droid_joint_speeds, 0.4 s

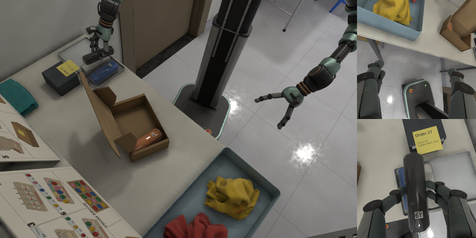R joints -27 54 98 35 -49 135, 384 -524 129, 36 -17 -92, -48 -87 -3, 38, tips 0 -28 145, 12 25 146, -12 27 146. L joints -36 52 114 69 -34 84, 374 304 184, 49 -45 -75, -26 -89 37, 126, tips 0 75 146, 12 -74 147, -12 -74 146. Torso joints 912. Base. Camera 1111 64 1080, -51 -9 -86, -38 92 12

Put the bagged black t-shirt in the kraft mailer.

[0.35, -0.85, 0.28, -0.68, -0.62, 0.03, 0.82, 0.000, 0.000, 0.000, 0.000, 0.000, 0.000, 0.000, 0.000, 0.000, 0.00, 0.00, 0.00, 0.00, 0.00, 0.00, 0.00, 0.000, 0.000, 0.000, 0.000, 0.000, 0.000, 0.000, 0.000, 0.000, 0.000, 0.000, 0.000, 0.000]
